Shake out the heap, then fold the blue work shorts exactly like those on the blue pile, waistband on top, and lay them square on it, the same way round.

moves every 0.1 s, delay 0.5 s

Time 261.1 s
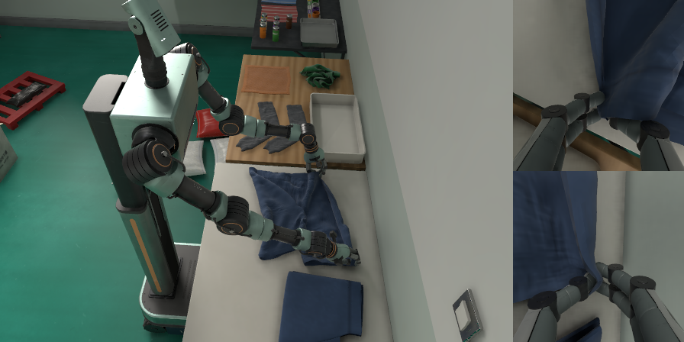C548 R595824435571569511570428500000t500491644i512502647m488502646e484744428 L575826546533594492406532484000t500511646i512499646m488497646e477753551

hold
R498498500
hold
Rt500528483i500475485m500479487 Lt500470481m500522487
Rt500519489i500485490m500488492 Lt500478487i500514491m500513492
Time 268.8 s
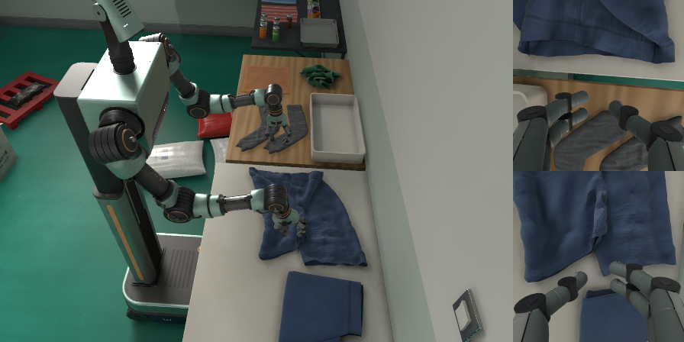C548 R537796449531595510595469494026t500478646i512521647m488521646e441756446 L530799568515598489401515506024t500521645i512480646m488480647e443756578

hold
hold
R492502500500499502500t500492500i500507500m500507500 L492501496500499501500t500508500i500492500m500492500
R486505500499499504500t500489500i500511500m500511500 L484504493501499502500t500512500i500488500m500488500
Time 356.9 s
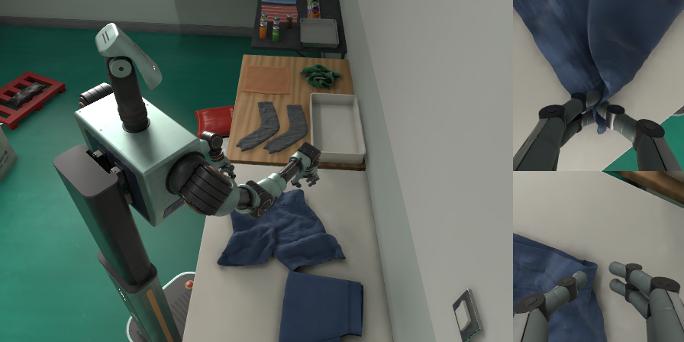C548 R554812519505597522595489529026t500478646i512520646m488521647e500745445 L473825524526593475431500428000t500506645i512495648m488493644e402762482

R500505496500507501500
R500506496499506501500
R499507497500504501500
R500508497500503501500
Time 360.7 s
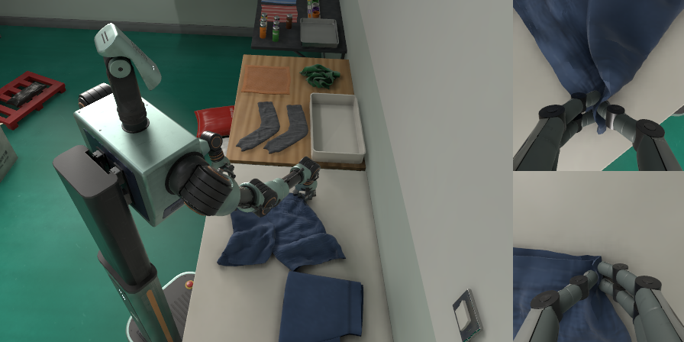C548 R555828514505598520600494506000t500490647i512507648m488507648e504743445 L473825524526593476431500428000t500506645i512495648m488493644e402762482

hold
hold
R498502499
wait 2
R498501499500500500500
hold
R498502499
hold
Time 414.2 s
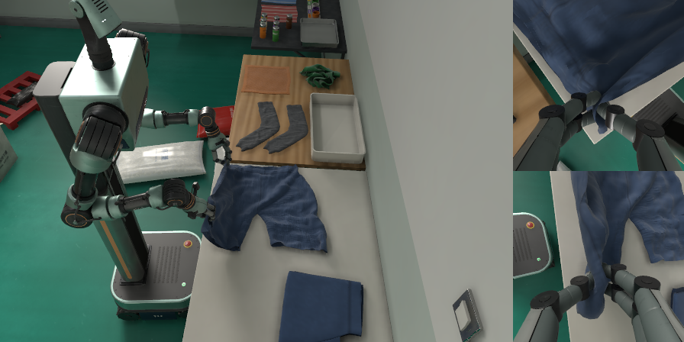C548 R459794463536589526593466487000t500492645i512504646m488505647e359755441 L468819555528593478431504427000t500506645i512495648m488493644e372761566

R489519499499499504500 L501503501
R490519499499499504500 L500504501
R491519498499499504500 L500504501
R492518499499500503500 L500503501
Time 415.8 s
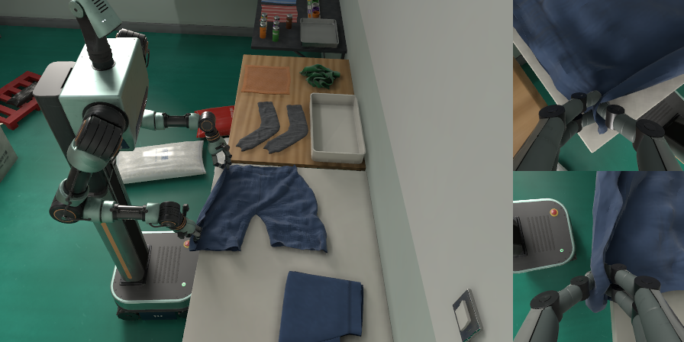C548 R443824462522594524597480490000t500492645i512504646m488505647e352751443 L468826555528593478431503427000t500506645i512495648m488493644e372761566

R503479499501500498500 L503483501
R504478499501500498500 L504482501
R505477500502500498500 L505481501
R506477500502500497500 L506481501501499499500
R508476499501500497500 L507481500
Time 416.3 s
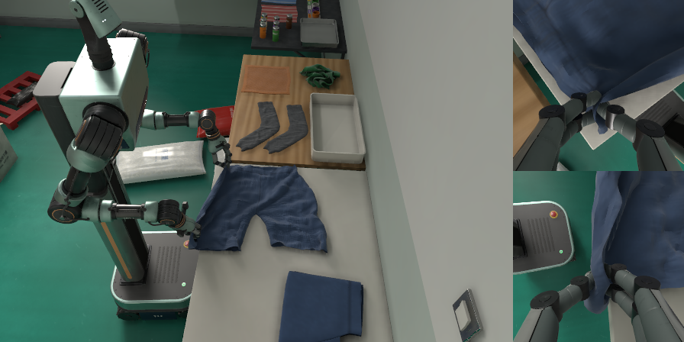C548 R443819462523594526597479490000t500492645i512504646m488505647e351750443 L468822555528593478431504427000t500506645i512495648m488493644e373761566

R510474498501500498500 L508480500
R513474498501501498500 L510480500501500500500
R517473498 L513480500502500500500
R520474498500500498500 L514480500502499500500
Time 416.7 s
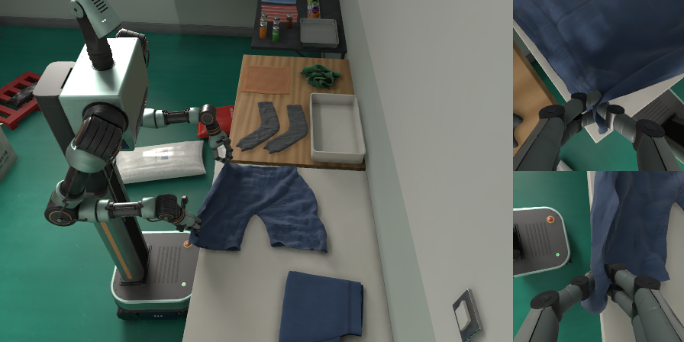C548 R445810462527592528596475489000t500492645i512504646m488505647e350749440 L470815555528593478431504427000t500506645i512495648m488493644e373761565

R522475498501500497500 L516480500
R524477498 L517482499502499500500
R524480497500500498500 L516485499
R524483497 L515487499
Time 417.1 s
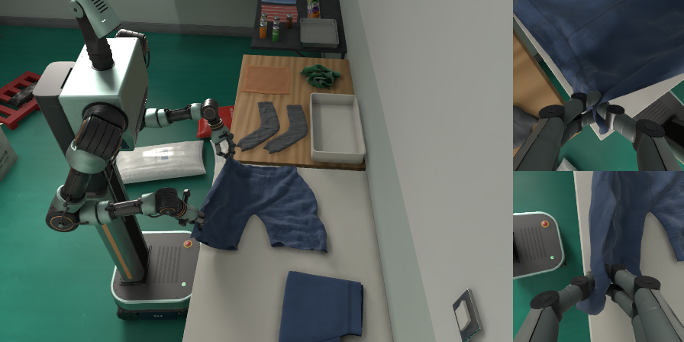C548 R450799462530591529595472488000t500492645i512504646m488505647e353750435 L473807555529593479432505427000t500506645i512495648m488493644e377762564

R523485498 L515488500501500500500
R523487498 L515490500502500499500
R523488498499501500500 L515491500
R522490497 L514492499501499500500
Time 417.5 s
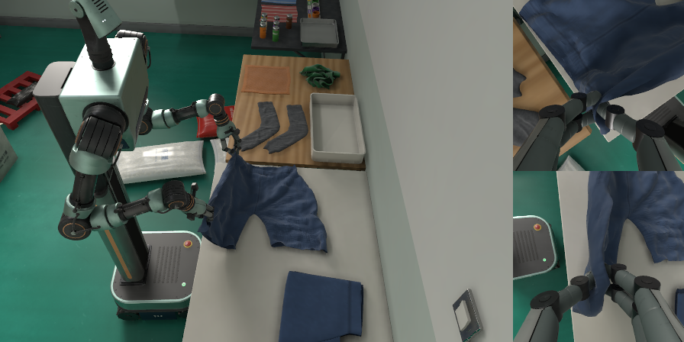C548 R459790461533590530594469487000t500492645i512504646m488505647e362754430 L480800554529594482433507426000t500506645i512495648m488493644e385763561

R521491498 L514492500501499500500
R520492498 L513494500
R520493498 L512495500501500500500
R518495498499500500500 L511496500502500500500
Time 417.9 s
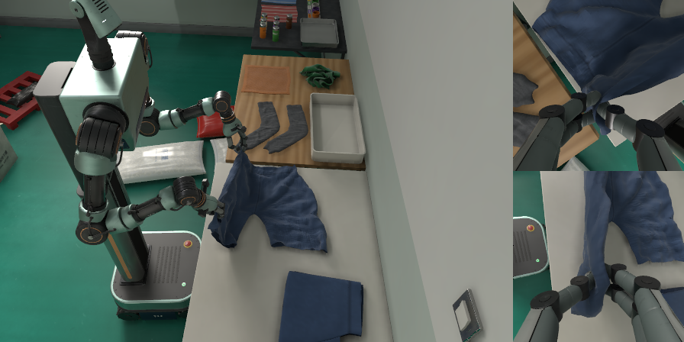C548 R470784460534589529594468487000t500492645i512504646m488505647e375758429 L487796554529594484433509427000t500506645i512495648m488493644e392763558

R511496499 L507497500
R503498500
hold
hold
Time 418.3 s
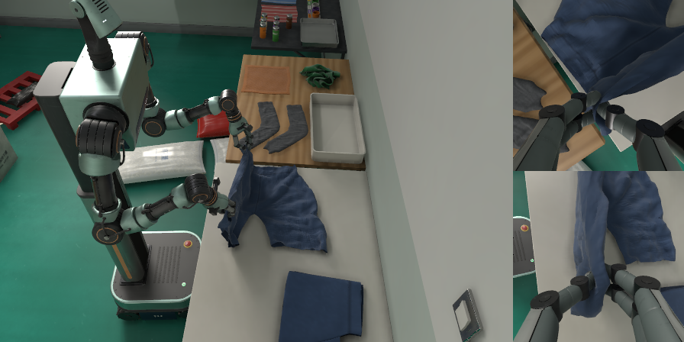C548 R479781459534590528594468487000t500492645i512504646m488505647e386761430 L493793554529594485433509426000t500506645i512495648m488493644e399762557

hold
B502500500
B511499500
B526498500
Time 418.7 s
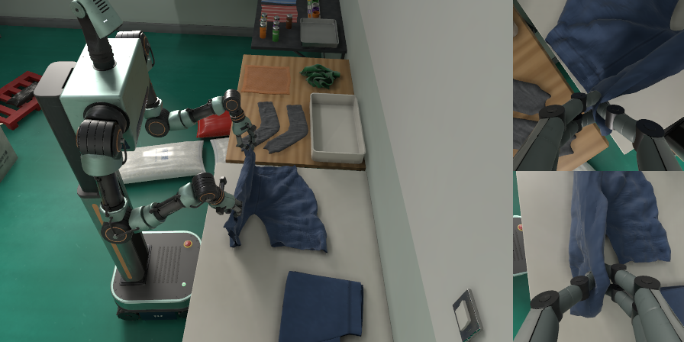C548 R483780459534590528594469487000t500492645i512504646m488505647e392762432 L496793553529595487433510426000t500506645i512495648m488493644e403762556

B540496500
B549495500
L505502500 B552495500
B547496500
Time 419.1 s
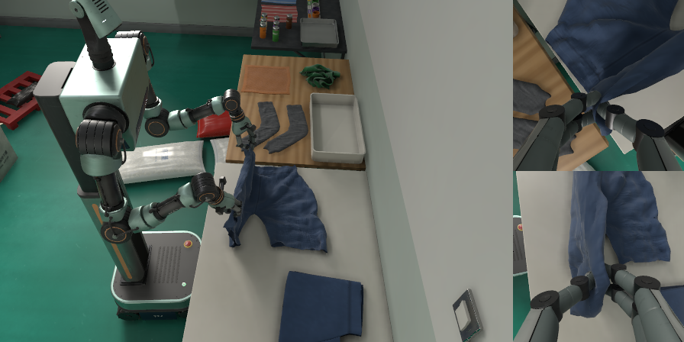C548 R483780459534590528594468487000t500492645i512504646m488505647e392762432 L496793553529595487433510426000t500506645i512495648m488493644e403762556

B537497500
B520498500
hold
hold
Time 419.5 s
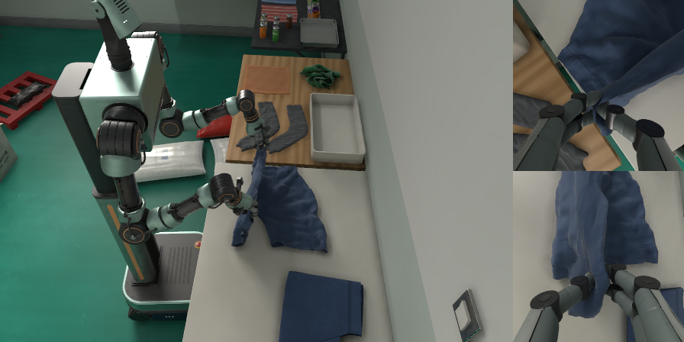C548 R501780458534590528594468487000t500492645i512504646m488505647e408762431 L513793552529595487433510426000t500506645i512495648m488493644e418762555

hold
hold
hold
hold
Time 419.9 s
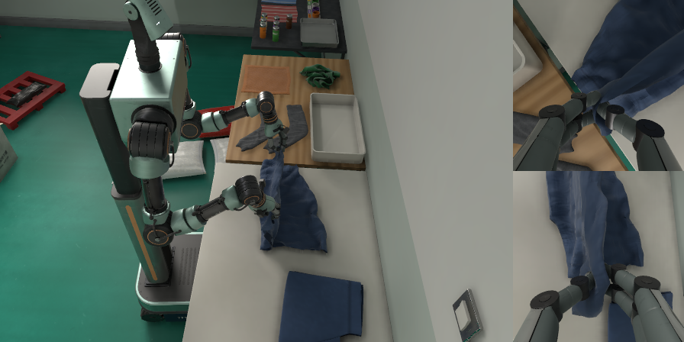C548 R516781457534590528594469487000t500492645i512504646m488505647e423761430 L528793551529595487433510426000t500506645i512495648m488493644e434762554

hold
hold
hold
hold
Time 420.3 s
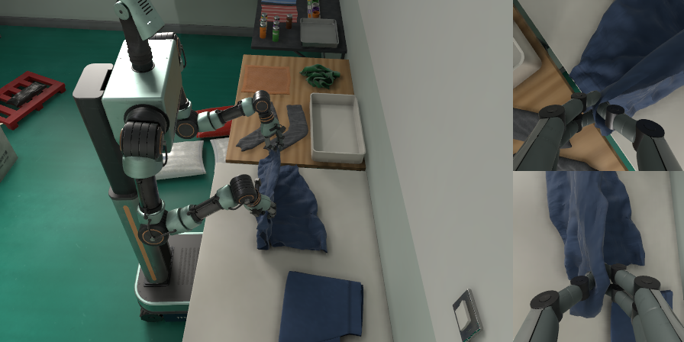C548 R513780457534590528594468487000t500492645i512504646m488505647e423762430 L525792551529595487433510426000t500506645i512495648m488493644e433762554

hold
hold
hold
hold
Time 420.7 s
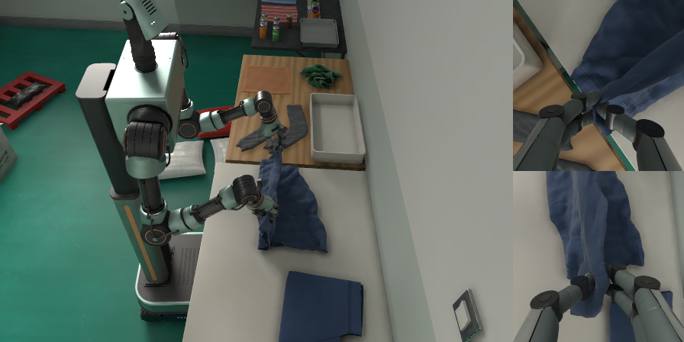C548 R514780457534590528594468487000t500492645i512504646m488505647e423762430 L526793551529595487433510426000t500506645i512495648m488493644e434762554

hold
R505502500499500501500 L503501501500500501500
R513505500499500502500 L508504501500500502500
R517507500498500503500 L511506501501500502500
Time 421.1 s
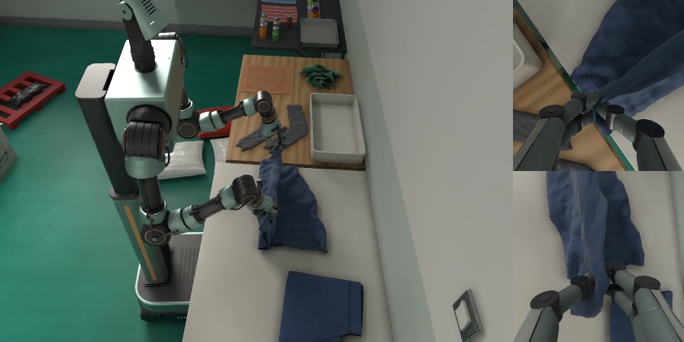C548 R514780457534590528594468487000t500492645i512504646m488505647e423762430 L527793551529595487433510426000t500506645i512495648m488493644e434762554

R517508499498500503500 L511507501501500502500
R517509500498500502500 L511507500500500502500
R517510499498500502500 L510508500500500502500
R518511499498500503500 L510508501501500503500
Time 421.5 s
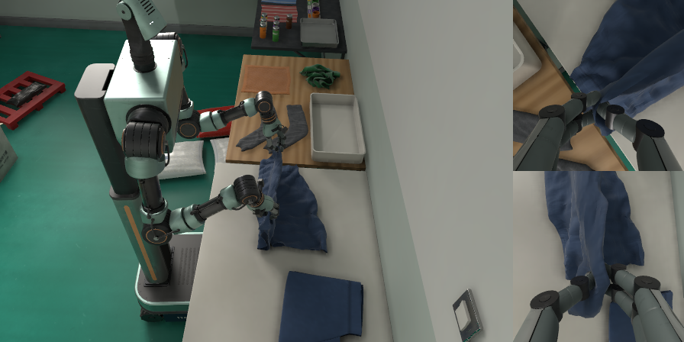C548 R516781457533590527594469487000t500492645i512504646m488505647e424762431 L527793551528595487433510426000t500506645i512495648m488493644e435762554

R519512499497499503500 L511509501501500503500
R521514500497499503500 L513510501501501503500
R521515500497500504500 L512511501501501503500
R520516499 L510512501501500503500
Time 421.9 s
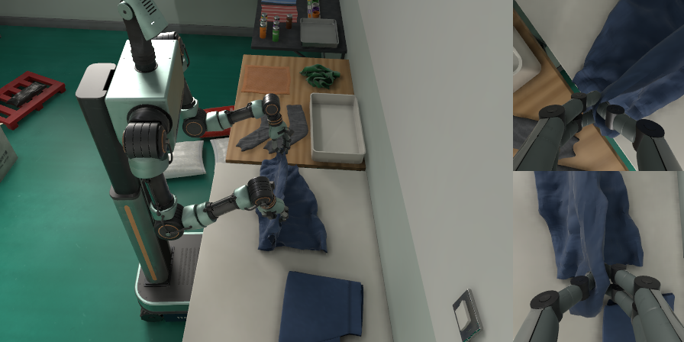C548 R524785457529592525595473488000t500492645i512504646m488505647e433762436 L533797552525596487433508427000t500506645i512495648m488493644e440761555

R518516499498500502500 L509511501
R516516499498500502500 L509510501501500502500
R516516500498500502500 L508511501
R515517500498500502500 L508511501501500502500
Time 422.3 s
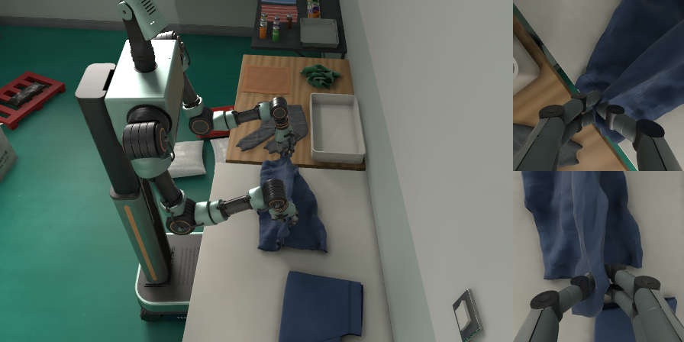C548 R533792457524595521597478490000t500492645i512504646m488505647e442761440 L538802552520597489432506427000t500506645i512495648m488493644e447759556

R514516500498500502500 L507511501501500502500
R513515500 L506509501500500502500
R511514500499500501500 L504509501500500502500
R509514500499500501500 L504508501
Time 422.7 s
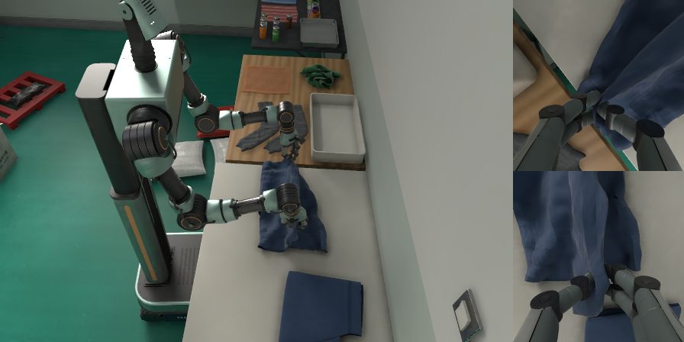C548 R541799456520596519598481490000t500492645i512504646m488505647e450759443 L542807552516598490431504427000t500506645i512495648m488493644e453757557

R509512500498500501500 L504507501501500501500
R505507500 L501504500
hold
hold
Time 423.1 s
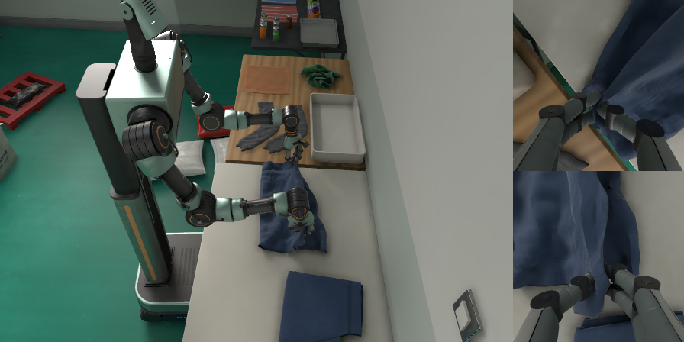C548 R547807457517597517598484491000t500492645i512504646m488505647e457757445 L545812552513599490431502427000t500506645i512495648m488493644e457755558

hold
L499499501
R500499500
R503502500500500499500 L501501501
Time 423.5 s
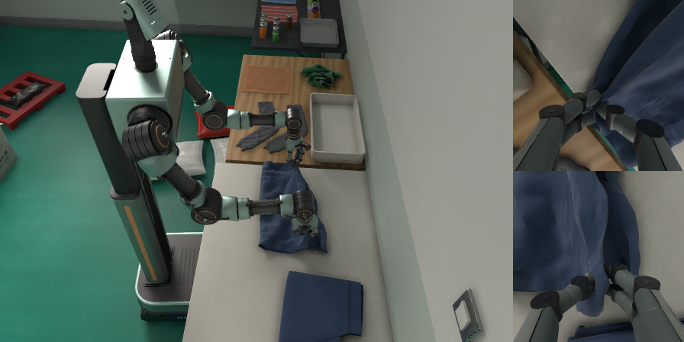C548 R551811457516598515599485491000t500492645i512504646m488505647e461755446 L547815552511599491431501427000t500506645i512495648m488493644e460753558

R506505499 L502503500
R508508499499501498500 L502505499
R509510499499501497500 L502507499
R509512500499501497500 L501508500
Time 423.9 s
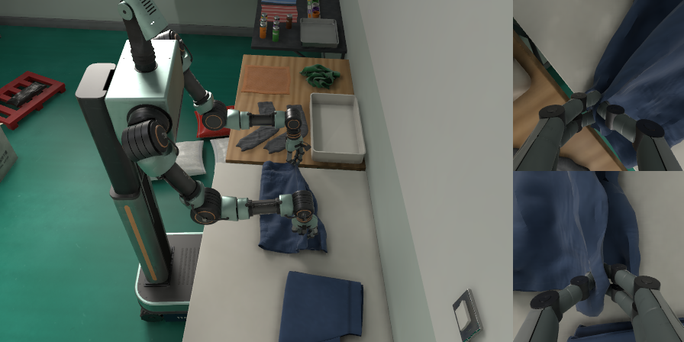C548 R550811457516598515598485491000t500492645i512504646m488505647e461755446 L547815552511599491431502427000t500506645i512495648m488493644e460753558

R509512499498500497500 L501509500
R508511499498500498500 L501509499
R507511499 L501509499501500499500
R505511500499501499500 L501508499
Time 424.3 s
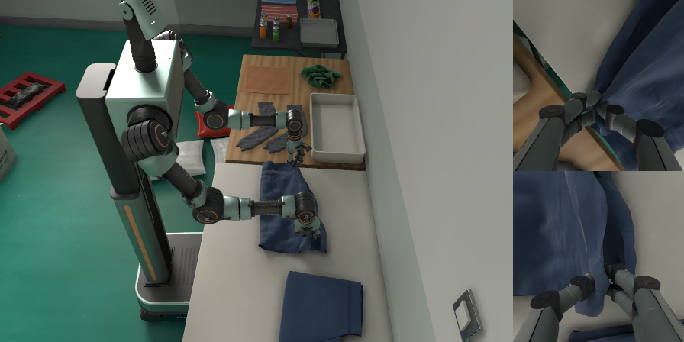C548 R554814456518597514598483490000t500492645i512504646m488505647e463754446 L548817552511599491431502427000t500506645i512495648m488493644e461753558

R504509500499501498500 L500507499501500500500
R501505500499500499500 L499503500
hold
hold
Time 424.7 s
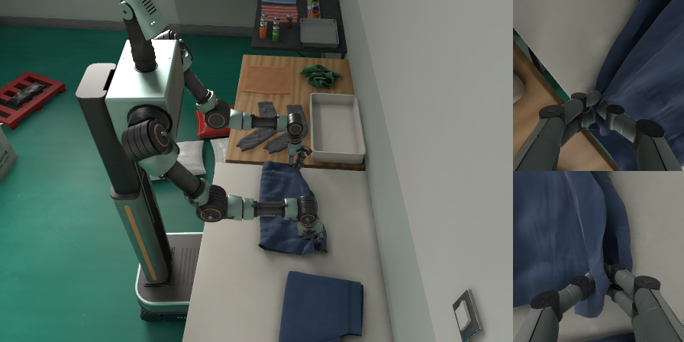C548 R558820456521597512597480490000t500492645i512504646m488505647e465753447 L549821552512599492431502427000t500506645i512495648m488493644e463752558

hold
hold
hold
hold
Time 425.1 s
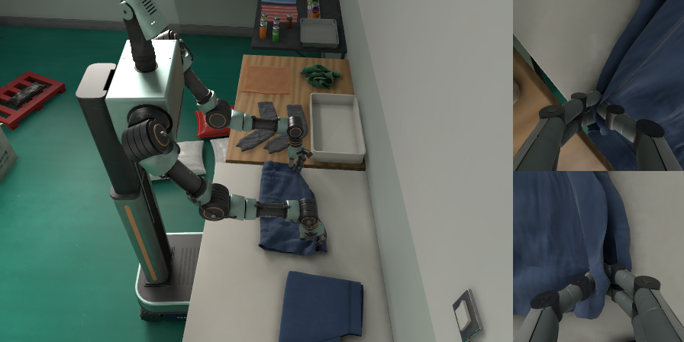C548 R560823456523597511597479490000t500492645i512504646m488505647e468752447 L549824551512599493431503427000t500506645i512495648m488493644e464751558

hold
Rt500525484i500482489m500480488 Lt500476484i500523486m500512494
Rt500506494i500500497m500498496 Lt500493494i500506494m500500499
Rt500485499i500518500m500517499 Lt500512499i500488498m500488502
Rt500479501i500523501m500523500 Lt500518501i500482499m500484503
Rt500476502i500525501m500525501 Lt500521502i500480500m500483503
Rt500487501i500513501m500514501 Lt500512501i500488500m500488502
Rt500496500i500504500m500505500 Lt500504500i500496500m500496501
hold
Rm500499500 Lm500502500
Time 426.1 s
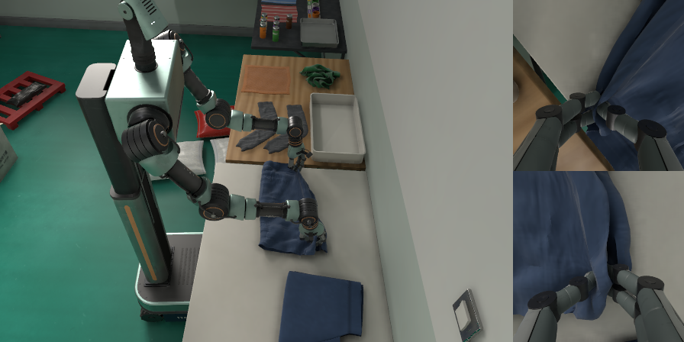C548 R559823456523597511597479490000t500491643i512508645m488507645e468751447 L549824551512599493431503427000t500507643i512493646m488491644e464751558

Rt500501500
hold
hold
hold
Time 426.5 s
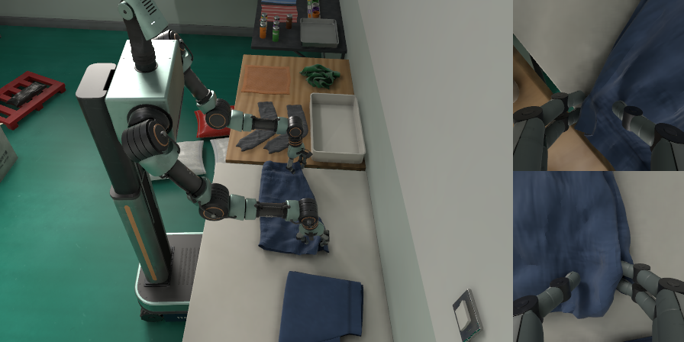C548 R560823456523597511597478490042t500470645i512529647m488529646e468751447 L549824551512599493431503427032t500525645i512476646m488475647e464751558

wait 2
R505499499500500498500 L502500501
R511500498500501495500 L504501502
R515500497500501494500 L506500503
R514500497500501494500 L506499503
R514499498499501494500 L505499502
R513497498499500495500 L504498501
R515490499500500496500 L506491500
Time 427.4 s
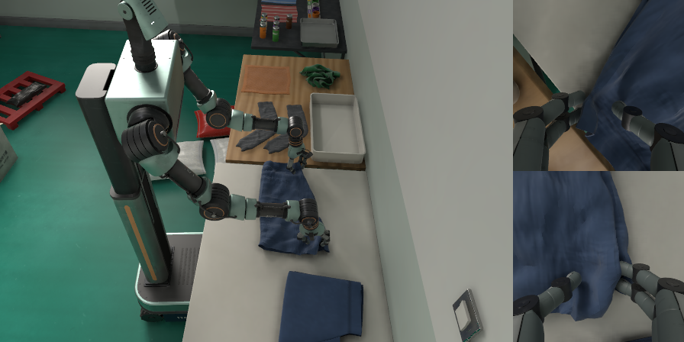C548 R561823456524596511597477490040t500471645i512528646m488528646e468751447 L550824551512599493431503427031t500525645i512477646m488477647e464751558

R515484498500500497500 L506486500
R512480499500500498500 L504482499
R506479499 L501480499
R501478499500500501500 L498481499
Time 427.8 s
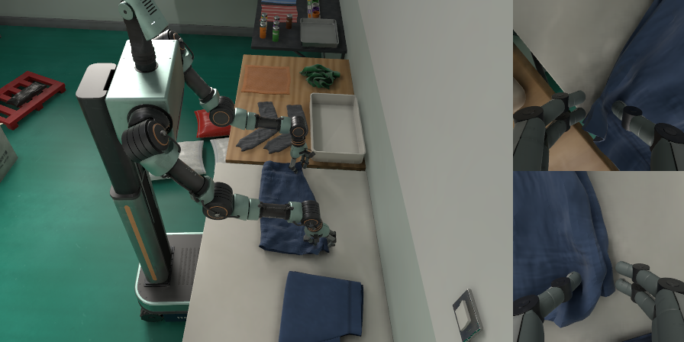C548 R568824455533594510594469489040t500471645i512528646m488528646e471750447 L553825552512599493431503427030t500525645i512477646m488477647e467749559

R497479499500500502500 L495482499
R494480498500500503500 L491483498
R491482497500500503500 L489484497
R489482497500500503500 L487484496
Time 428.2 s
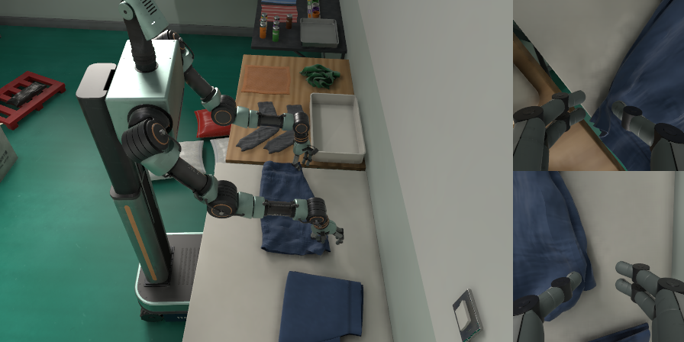C548 R574817454536593510593465489040t500471645i512528646m488528646e474747447 L555819552512599493431503427030t500525645i512477646m488477647e469748559

R486483497500500503500 L486486496
R484484498500499503500 L485487496
R483486498500499503500 L484488496
R482487498500500503500 L483488496
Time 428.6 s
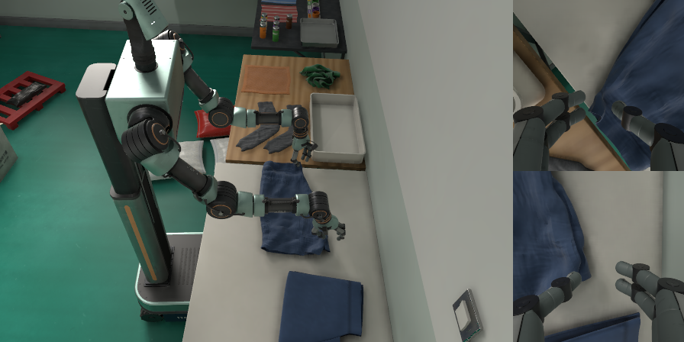C548 R573809454533594510594468489040t500471645i512528646m488528646e474747446 L553812552512599493431503427030t500525645i512477646m488477647e467750558

R482487498501500502500 L484489496
R488492499 L490493498
R496497499500500501500
hold
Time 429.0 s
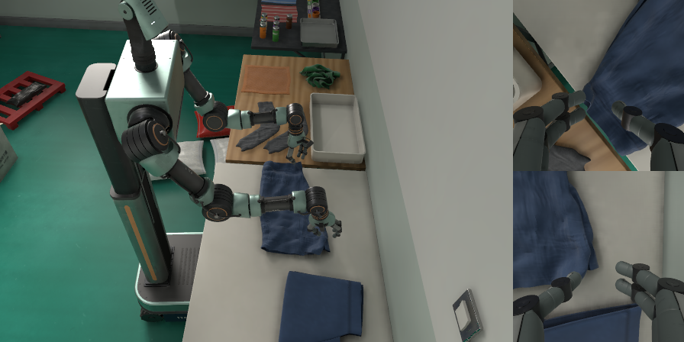C548 R567802452529595510595472490040t500471645i512528646m488528646e471750445 L547806550512599493431503427030t500525645i512477646m488477647e461753556

hold
R500497504500501500500t500496500i500504500m500504500 L500497499500503499500t500505500i500495500m500495500
R501494507501503501500 L500494498500507499500t500508500i500491500m500491500
R502493508502504501500 L501493498500509499500
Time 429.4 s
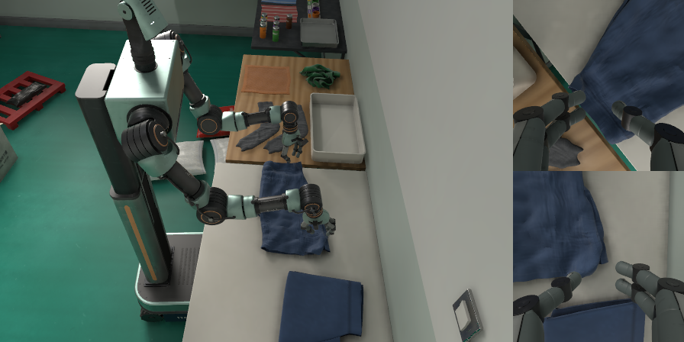C548 R561799452527596511596475489040t500471645i512528646m488528646e466752444 L542802548512599493431503427030t500525645i512477646m488477647e456755553

R502494509502504501500 L502493499500509499500
R503494509501504501500 L501494499500509499500
R503493509501504501500 L501493498500509499500
R503493509502504501500 L501492497500510499500
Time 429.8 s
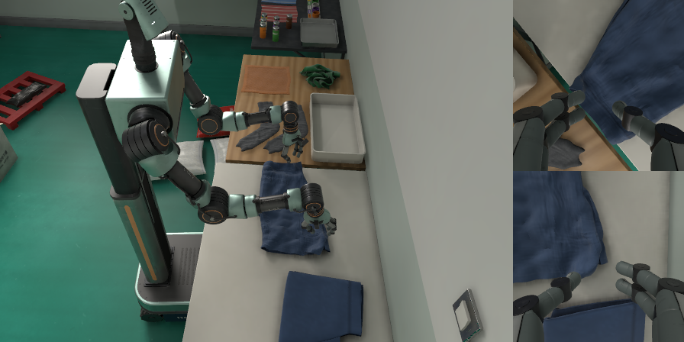C548 R562798452526596511596475488043t500469645i512530647m488529646e467752444 L543802548512599492429503430034t500527645i512475646m488475647e456755553

R503493510502504501500 L502492497500510498500
R503492510502504501500 L502492497500511498500
R503492510502505501500 L502491497500511499500
R503492511502505502500 L502491496500511499500
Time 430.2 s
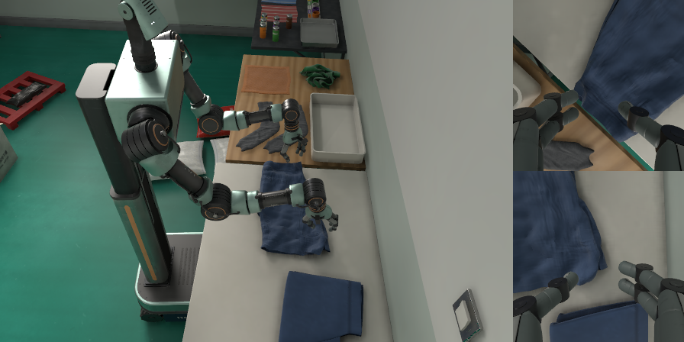C548 R563796456525596511596478482048t500467645i512532646m488532646e469750447 L544799547512599491420505440047t500533645i512468646m488468647e457754553

R504492512502505502500 L502491496500512498500
R504492512502505501500 L502491496500513498500
R504492512502506501500 L502491496500513499500
R504491513502506502500 L502490495499513499500
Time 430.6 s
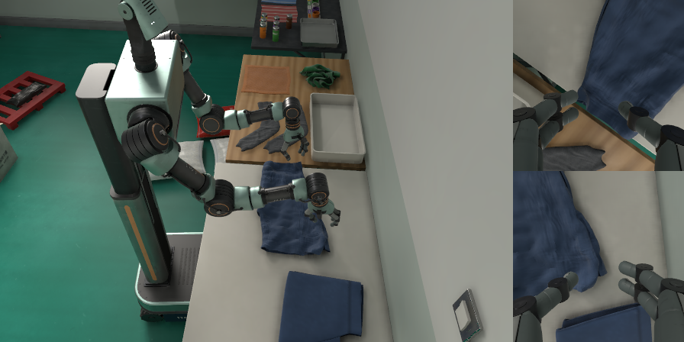C548 R565793460524596513595480475048t500467645i512532646m488532646e472749449 L545796546513599489412506453047t500533645i512468646m488468647e458754553

R504491513502506502500 L502490495499513498500
R504490513502506501500 L502490495500514498500
R504490514502506501500 L502490494500514498500
R504490514503506502500 L503489494500514498500
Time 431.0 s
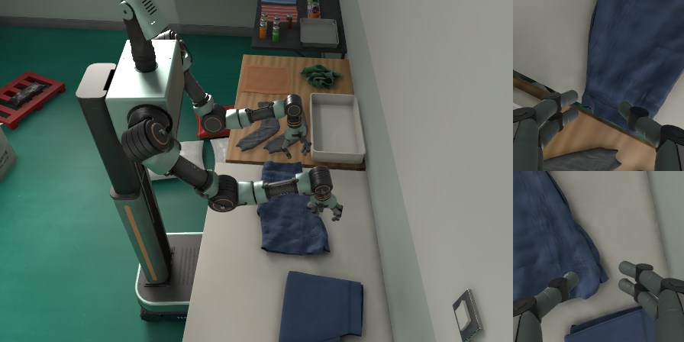C548 R567790465522596514593483467048t500467645i512532646m488532646e475746452 L546793544513598487405508470047t500533645i512468646m488468647e460753552

R504491513503506502500 L503489494500514499500
R505491514502506502500 L502489493500514499500
R505491515502506501500 L502490493500514498500
R504490515503506501500 L502490494500514498500
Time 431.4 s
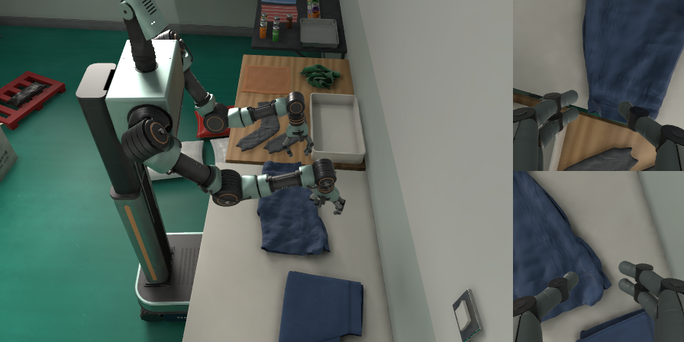C548 R569787471521597515590487459048t500467645i512532646m488532646e478744456 L547789542512598484401511490047t500533645i512468646m488468647e462751552

R503491513503505501500 L502490494500513498500
R504491513502505502500 L502490493499513498500
R504491513502506502500 L502491493499513499500
R504491513502506501500 L502491493500512499500
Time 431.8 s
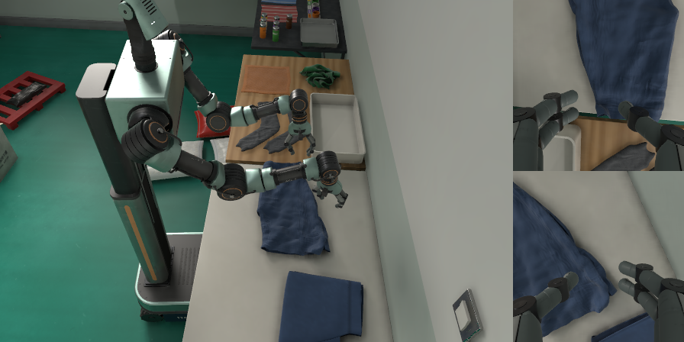C548 R572783477519597516586491450048t500467645i512532646m488532646e481740459 L549785539511598481401513510047t500533645i512468646m488468647e465749551

R503492513502505501500 L502490493500512498500
R503492512502505501500 L501491492500512498500
R503492511502505501500 L501491492500511499500
R503493511502504501500 L502491493500511499500
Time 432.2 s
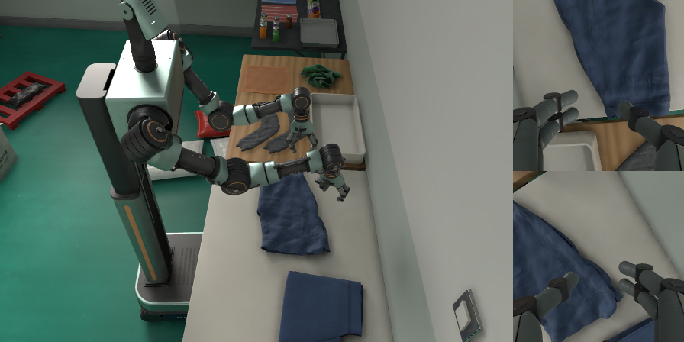C548 R574780483518597518582495443048t500467645i512532646m488532646e484736462 L550781536509597479406516530047t500533645i512468646m488468647e468747550

R503492511502504501500 L502492494500510499500
R502493511502504502500 L501493494500510499500
R502493510502504501500 L501493494500509498500
R502493510501504501500 L501493493500509498500
